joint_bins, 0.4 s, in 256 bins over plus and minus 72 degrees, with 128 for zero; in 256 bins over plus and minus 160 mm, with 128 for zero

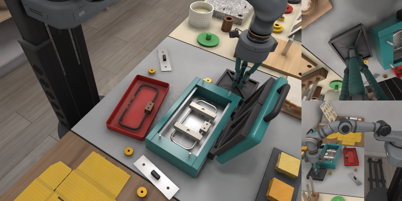R joints 1 -20 75 46 -19 70 -15, 693 168 37, 0 0 -100, 26 -97 0, 13. Torso joints 802. Base. Camera 748 -508 647, -35 54 -77, 84 55 1

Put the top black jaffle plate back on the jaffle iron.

137 118 110 137 124 139 124 15 128 128 128 128
